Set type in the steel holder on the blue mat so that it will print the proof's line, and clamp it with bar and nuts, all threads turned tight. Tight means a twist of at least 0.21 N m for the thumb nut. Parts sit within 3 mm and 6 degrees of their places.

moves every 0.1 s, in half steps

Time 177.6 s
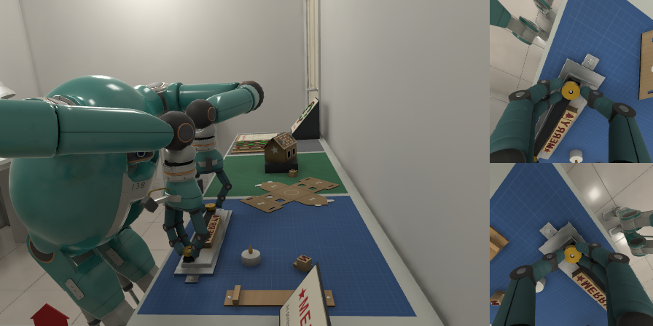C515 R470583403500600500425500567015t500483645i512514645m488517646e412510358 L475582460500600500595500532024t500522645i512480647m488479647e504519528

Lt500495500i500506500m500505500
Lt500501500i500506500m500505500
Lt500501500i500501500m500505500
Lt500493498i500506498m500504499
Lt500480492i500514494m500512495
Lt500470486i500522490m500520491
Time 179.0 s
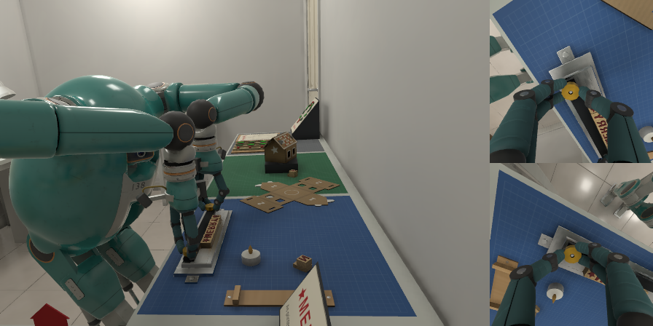C515 R470583403499600500458500591015t500483645i512513645m488516646e412510358 L475582460500600500579500438017t500518645i512485646m488484646e504519528

L497500499502616499500
L497500499500616500500e499492498
L498500501500616500500
L498500501500616500500
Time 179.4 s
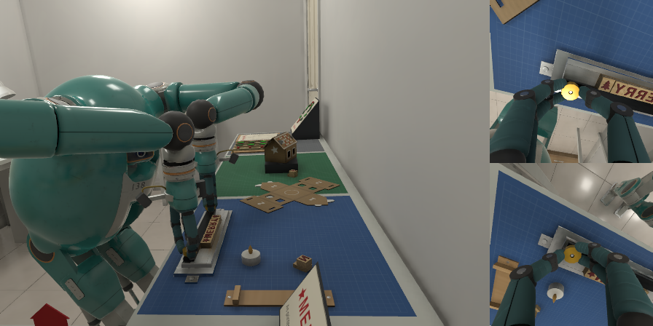C515 R470583403500600499458500591015t500482645i512513645m488516646e412510358 L475582460500600500505500400017t500518645i512485646m488484646e504519528

L496500502500616500500
L496500502500618500500
L498500501502618499500
L499500503502616499500
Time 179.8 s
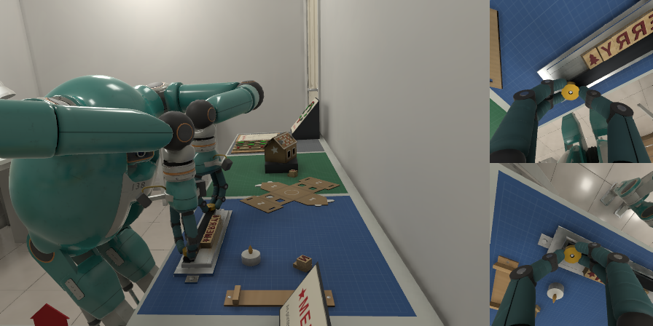C515 R470583403500600500458500591015t500482645i512513645m488516646e412510358 L475582460500600500428500431017t500518645i512485646m488484646e504519528

L499500503500616500500
L499500503501606502500
L499500503500564500500t500471485m500523489
L499500503500522500500
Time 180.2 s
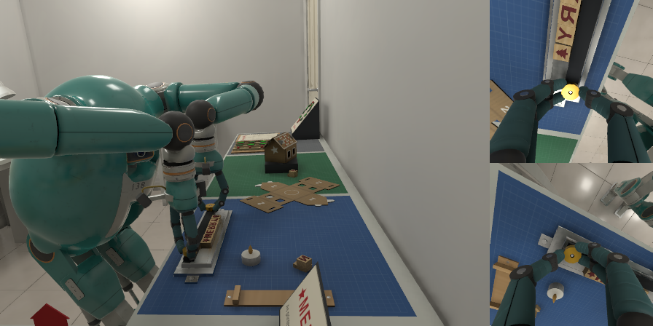C515 R470583403500600500458500591015t500482645i512513645m488516646e412510358 L474582460500600500400500493017t500518645i512485646m488484646e504519528

hold
hold
R504498500500542500500 L501500502500540500500e500492500
R504498500502576499500 L499500503502576499500
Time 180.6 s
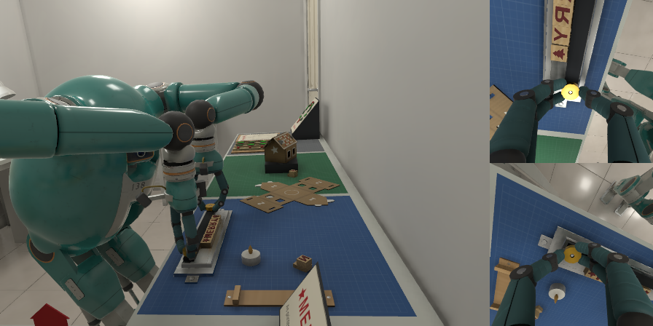C515 R470583403500600500461500592015t500482645i512513645m488516646e412510358 L474583460500600500400500498017t500518645i512485647m488484646e504518528

R504498498502564499500 L501500502502564499500
R504498498499534498500 L501500502500532500500
R504498500499514498500 L500500500500512500500
R504498500500506500500
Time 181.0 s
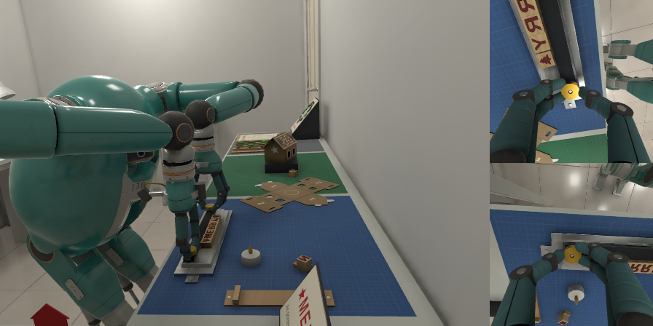C515 R470583403500600500498500600015t500482645i512513645m488516646e412511357 L474583460501600500407501536017t500518645i512484647m488485646e504518528

hold
hold
R504500498499542498500 L500500500501540502500
R504500498499578498500 L500500500501576502500
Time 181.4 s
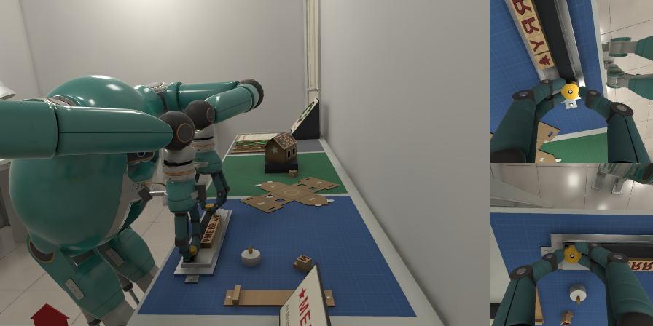C515 R470583403500600500509500600015t500482645i512513645m488516646e412511357 L474583460501600500411500546016t500518645i512483647m488486646e504518528

R504498498499566498500m500474487 L500500500500564500500t500472486i500526488m500520491
R507498497499534498500i500485493 L499500498500534500500
R510498494499514498500
hold
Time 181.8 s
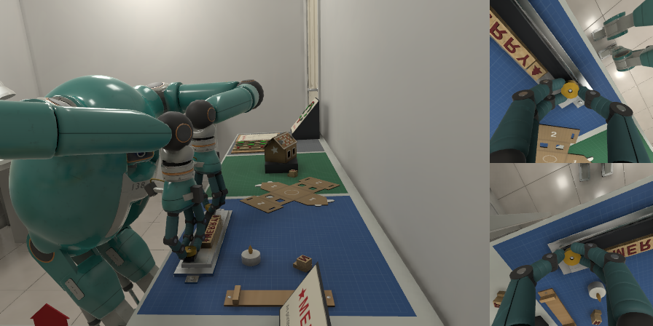C515 R469583404499600500538500592013t500482645i512507644m488517646e412511357 L475583461501600500429500570015t500517645i512483647m488487645e504518528

Ri500489494m500472486
hold
Rt500520492i500492496m500478491 Lt500479490i500521491m500514494
Rt500507498i500497499m500492498 Lt500493497i500507498m500505498
Rt500499500i500501500m500501500 Lt500501500i500499500m500499500
Rt500498500i500502500m500502500 Lt500502500i500498500m500498500
Rt500497500i500503500m500503500 Lt500503500i500497500m500497500
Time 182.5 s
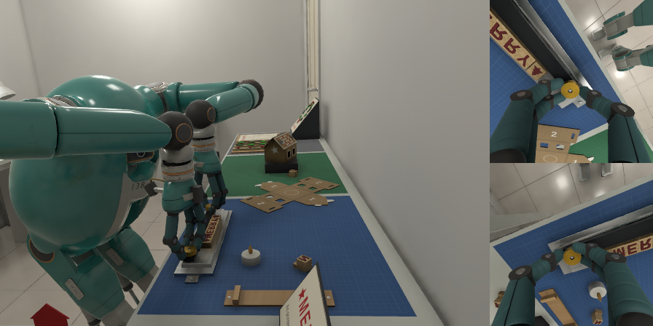C515 R469583403499600500539500592018t500480645i512509644m488520646e412511357 L474582461501600500429500570020t500520645i512480647m488484646e504518528

Rt500496500i500504500m500503500 Lt500504500i500497500m500496500
Rt500495500i500514501m500506500 Lt500506500i500494499m500492500
Ri500517502 L499500498t500504500i500494499m500491500
Ri500518502m500503500 Li500497500m500492501
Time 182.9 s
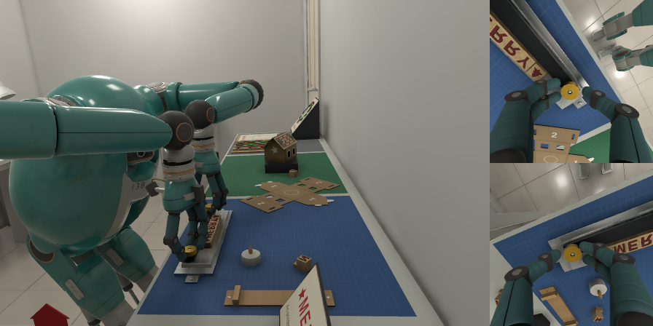C515 R470582403500600499540500592032t500475645i512522646m488525646e412511357 L474582460500600500429500571032t500525645i512475646m488476646e504518528

Ri500510501m500499500 Lm500497500
R498500501500494500500i500501500m500499500 L500500500500494500500i500501500m500501500
R498496501500458500500i500497500e499490503 L500496500500464500500t500500501i500501500
R499494503500418500500 L502494499500430500500
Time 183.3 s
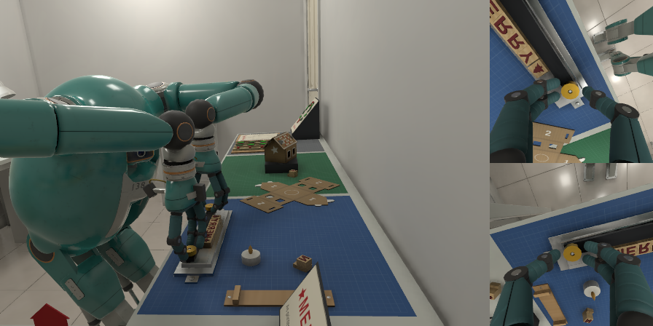C515 R470582403500600500519500598034t500475645i512526646m488525646e412510358 L474582460500600500418500557033t500525645i512475647m488475646e504518528

R501496502500400500500 L502498499498414501500
R500500500500398500500 L499504498498412501500
R500500500500396500500 L499504498500410500500
R500500500500396500500 L500502500500416500500
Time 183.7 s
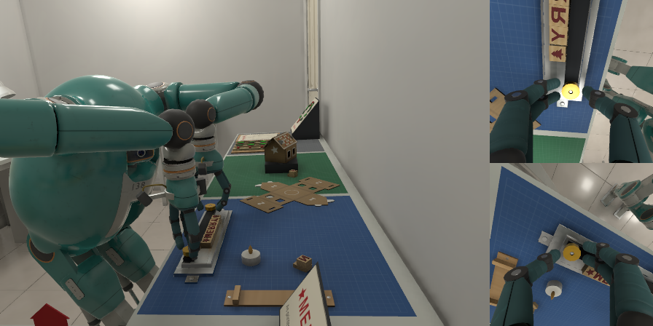C515 R470582403500600500455500589033t500475645i512525646m488525646e412510358 L474582460500600500400500503032t500525646i512475647m488476646e504519528

R501504502500396500500 L500502500500446500500
R501506502500396500500e503498503
R501504502499396498500 L500500500
R500500500499402498500
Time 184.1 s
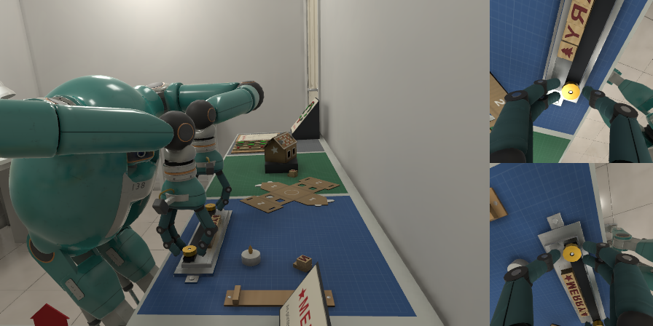C515 R471583403501600500403500524033t500475645i512525646m488525646e412510358 L474583460500600500402500479032t500525646i512475647m488476646e504519528

R500500500498438501500
hold
hold
hold
Rt500504500i500497500m500496500 Lt500495499i500504500m500503500
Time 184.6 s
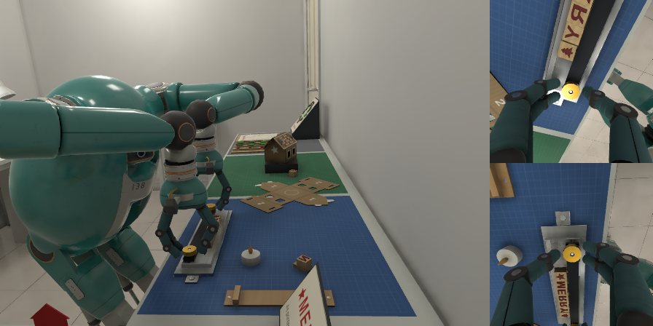C515 R471583403500600500400500507033t500475645i512525646m488525646e413511358 L474582460500600500402500480032t500525646i512476647m488476646e504519528

Rt500505500i500496500 Lt500494499i500505500m500504500
Rm500496500 Lt500495500i500505500m500504500
Rt500505500i500496500m500496500 Lt500496500i500505500m500504500
Rt500504500i500496500m500496500 Lt500501500i500505500m500504500
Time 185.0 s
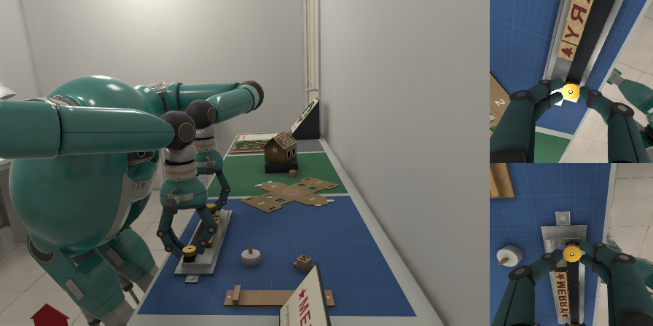C515 R471583403500600500400500507023t500480645i512520646m488520646e413511358 L474582460500600500402500480022t500520646i512481647m488480646e504519528

Rt500499500i500496500m500496500 Li500505500m500504500
Rt500499500i500499500m500496500 Li500500499m500504501
Ri500501500m500495500 Lm500504500
Rt500506498i500496499m500497499 Li500501500m500501500
Rt500518493i500487496m500488495 Lt500488496i500510497m500508496
Rt500520492i500485495m500486494 Lt500480492i500517494m500514494
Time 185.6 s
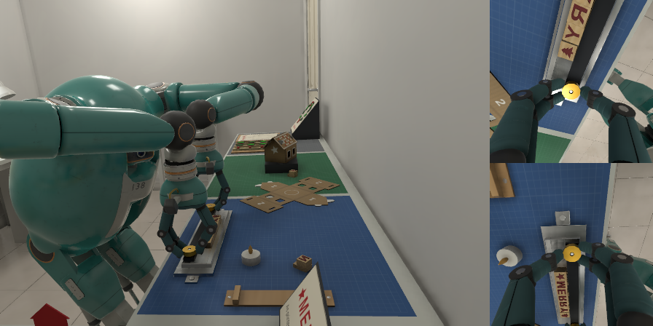C515 R470583403500600500400500507020t500481645i512519646m488516647e413511358 L474582460500600500402500480021t500521645i512482647m488483647e504519528

Rt500521490i500484494m500484493 Lt500484494i500514495m500512495
R500498500500506500500t500522490i500483494m500483493 L500500500500506500500t500482492i500515494m500514494
R500498500500540500500t500524488i500481492m500481492 L500500500500540500500t500479490i500518493m500517493e500492500
R500498500502572499500t500527485i500478490m500479490 L500498500500572500500
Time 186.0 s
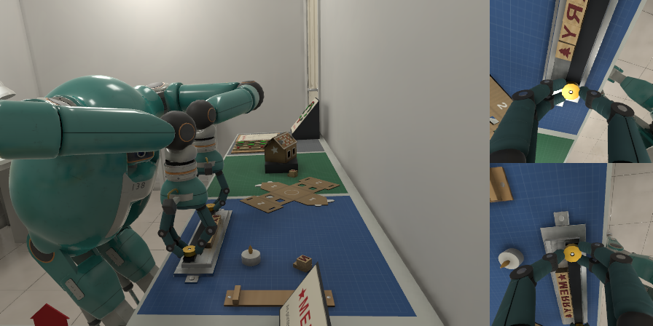C515 R471583403500600500402500518017t500483645i512517646m488515646e413511358 L474583460500600500400500491016t500518644i512485646m488485646e504518528

R500498500500560500500t500530483i500476489m500476488 L500498500500560500500t500477489i500520492m500518492
R498498496500534500500m500478489 L500498500500532500500t500474487i500522491m500520491
Ri500475489m500484493 Lt500471485i500524489m500522490
Rm500485493 L500498500500504500500t500470484
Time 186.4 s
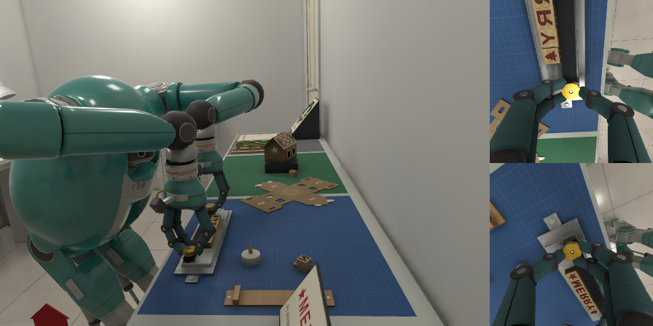C515 R471583404500600501411500545014t500483644i512518646m488510644e413511358 L474583460500600500402500520015t500518644i512485646m488486645e504518528

Li500524488
hold
R498498494498510501500 L499498498500508500500
R498498494498544501500 L500498500500542500500
R495498493500574500500 L500498500500574500500
